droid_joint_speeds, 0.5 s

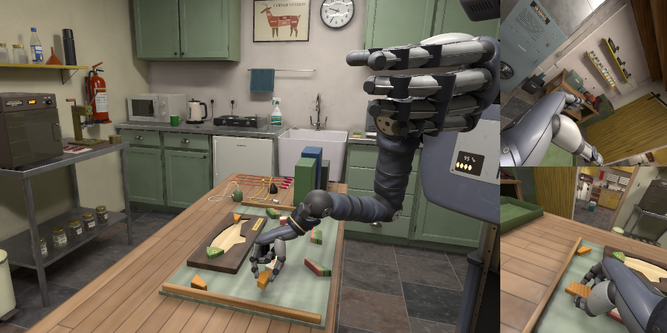R joints -24 15 7 132 -3 -68 65, 398 -322 882, 33 24 -91, 62 -78 2, 10, tips 15 29 124, 15 65 125, 7 44 68, -10 40 60, -21 40 54. L joints 57 14 -32 128 -2 -95 129, 572 78 1370, 77 -63 -1, -63 -77 12, 96, tips 15 12 123, 21 -106 124, 4 -106 125, -13 -107 122, -28 -104 102. Torso joints 774. Base. Camera 826 288 1358, -51 -82 -26, -85 53 1

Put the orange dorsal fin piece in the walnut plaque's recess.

[0.13, -0.07, -0.05, 0.10, -0.43, -0.47, 0.48, 1.00, 0.000, 0.000, 0.000, 0.000, 0.000, 0.000, 0.000, 0.000, -0.007, 0.000, 0.002, -0.003, -0.001, 0.002, -0.004, 0.00, 0.00, 0.00, 0.00, 0.00, 0.00, 0.00, 0.00, 0.000, 0.000, 0.000, 0.000, 0.000, 0.000, 0.000, 0.000, 0.000, 0.000, 0.000, 0.000, 0.000, 0.000, 0.000, 0.001, 0.000, 0.000, 0.000]
